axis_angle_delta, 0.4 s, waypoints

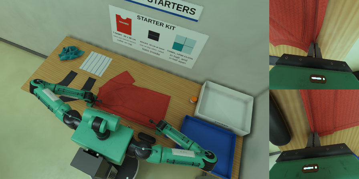R 351 -313 848, 15 1 -99, 99 1 15, 3. L 336 311 847, 13 -1 -99, -99 0 -13, 4. Base. Camera -118 -246 2303, 45 17 -88, 40 -92 3

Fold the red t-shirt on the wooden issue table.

right position: -1.2 -0.1 -0.1; rotation: -0.04 1.00 0.01 4.9; gripper: 0.3
left position: -1.5 0.1 -0.1; rotation: 0.01 1.00 -0.01 5.4; gripper: 0.4
base: 0.0 0.0 0.0
